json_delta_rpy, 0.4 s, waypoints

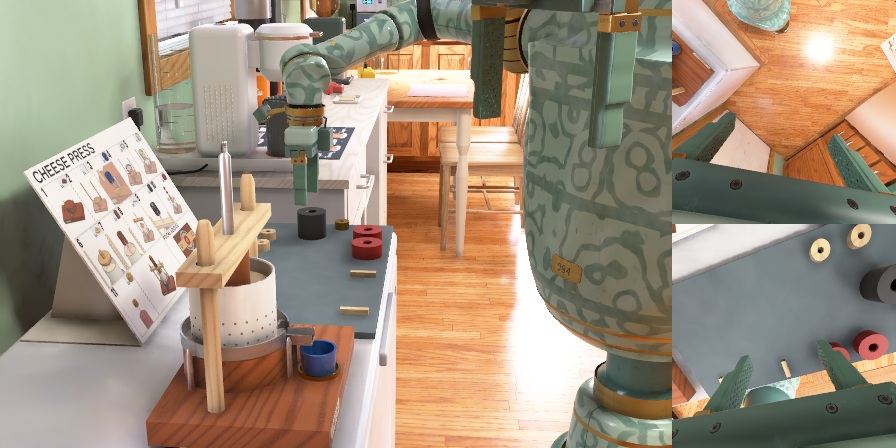R 314 -499 989, 1 1 -100, -57 -82 -1, 77. L 450 325 1269, 0 0 -100, -9 100 0, 110. Base. Camera 809 796 1375, -37 -88 -31, -92 39 -1

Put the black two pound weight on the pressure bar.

{"right": {"position": {"x": -61.0, "y": -144.7, "z": -50.4}, "rotation": {"roll": -0.2, "pitch": -0.2, "yaw": -4.9}}, "left": {"position": {"x": 0.1, "y": 0.0, "z": 0.0}}}
